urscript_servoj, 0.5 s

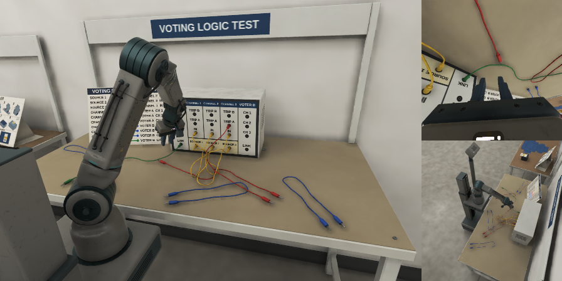R joints 62 26 63 117 3 32 -58, 540 10 104, 31 39 -87, -77 63 1, 27. Torso joints 454. Base. Camera -413 -493 544, 88 28 -39, 29 -96 -4
servoj([1.0797, 0.4589, 1.0964, 2.0486, 0.0505, 0.5643, -1.0159])
rq_move(191)
set_torso([0.454])
set_base([0.000, 0.000, 0.0000])

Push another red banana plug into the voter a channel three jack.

servoj([1.0442, 0.5807, 1.1026, 2.0437, -0.0391, 0.6059, -1.1686])
set_base([0.000, 0.000, -0.0001])
